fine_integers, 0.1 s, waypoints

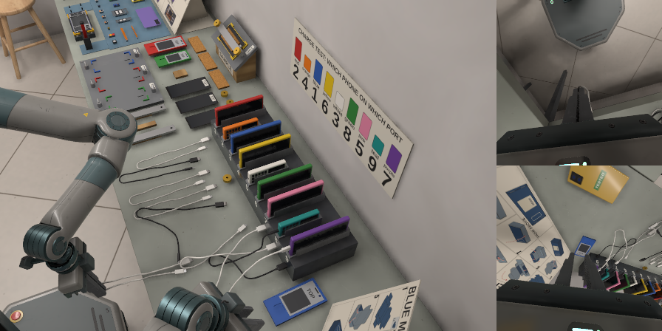R 593 -452 210, 51 14 -85, -26 96 0, 25. L 297 -155 17, 20 -3 -98, 17 98 0, 2. Base. Camera 435 -801 1122, 26 60 -75, 92 -40 0
59280,-45212,20998,-3423,25651,1034,2475,29744,-15511,1708,2577,29259,-236,237,0,0,0

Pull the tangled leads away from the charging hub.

59292,-45145,20981,-3425,25651,1033,2475,29364,-15404,1606,2563,29242,-243,0,-12,15,-4
